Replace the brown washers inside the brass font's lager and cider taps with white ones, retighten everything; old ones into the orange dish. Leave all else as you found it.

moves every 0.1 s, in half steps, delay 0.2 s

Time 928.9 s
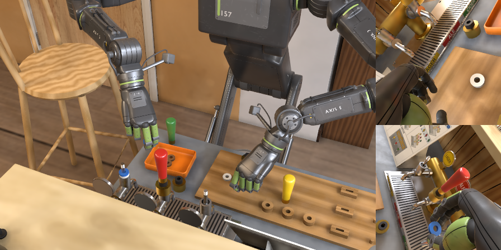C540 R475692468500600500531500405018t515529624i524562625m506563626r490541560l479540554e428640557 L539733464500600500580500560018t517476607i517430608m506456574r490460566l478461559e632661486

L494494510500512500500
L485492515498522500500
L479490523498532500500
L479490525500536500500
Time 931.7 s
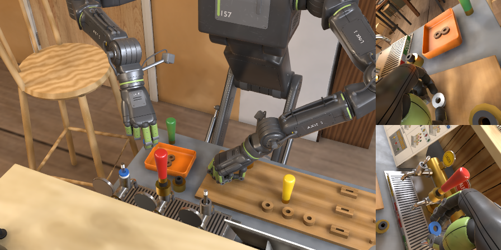C540 R475692469500600500531500405018t515529624i524562625m506563626r490541560l479540554e428640557 L526740477500600500600500494012t517471606i517434607m506456572r490460564l479461558e617658479

Li500503500m500500497l500500498
Lt500497500m500500497r500500497l500499498
Lm500500497
L502498502t501497499i501503499m500500497r500499498l500499498
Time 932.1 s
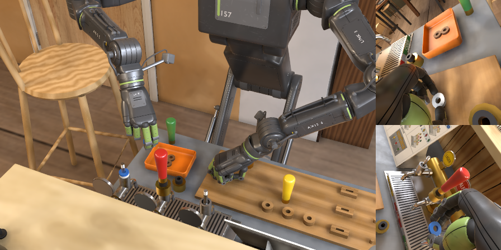C540 R475692468500600500531500405018t515529624i524562625m506563626r490541560l479540554e428640557 L526740477500600500600500494010t517471606i518435607m506456569r490460561l479461555e617658479

L502494502m500499498
L500486502r500499499l500499499
L500472502t500497499i500503499r499499499
L500460500
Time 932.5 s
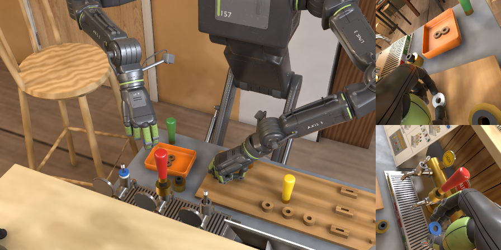C540 R475692468500600500531500405018t515529624i524562625m506563626r490541560l479540554e428640557 L526740477500600500600500494009t518470606i518435607m506456565r490459558l478459553e617658479

L493442484500490500500e504470494
L486426463500480500500e500462492
L481424445500472500500e494464492
L477428435500464500500
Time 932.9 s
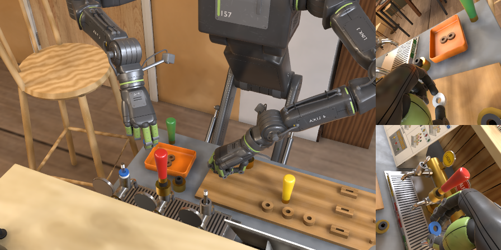C540 R475691468500600500531500405018t515529624i524562625m506563626r490541560l479540554e428640557 L526732476500600500600500497009t518470606i518435607m506455564r490458557l478459552e618653478

L474430429500462500500
L474430429500462500500
L474430429500460500500
L474430429500462500500
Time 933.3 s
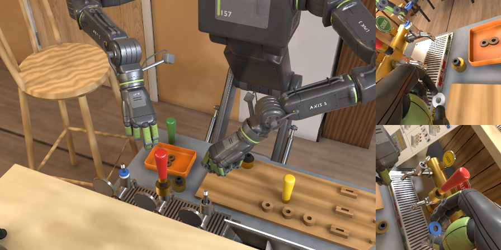C540 R475692468500600500531500405018t515529624i524562625m506563626r490541560l479540554e428640557 L521716462500600500598500522009t518470606i518435607m506455564r490458557l478459552e617647476

L476432427498462500500e462468490
L474434429498462498500e452464490
L473442431498464498500e450470492
L477450435498468500500
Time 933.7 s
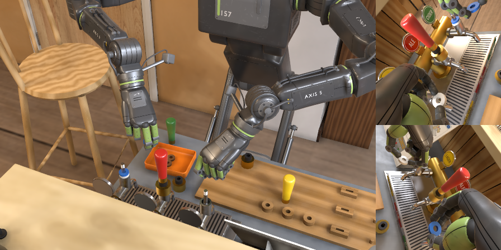C540 R475692468500600500531500405018t515529624i524562625m506563626r490541560l479540554e428640557 L515701445499600501587500550009t518470606i518435607m506455564r490458557l478459552e610640474

L482464451498476500500
L489480471500486500500
L497488488
L502494498498498500500
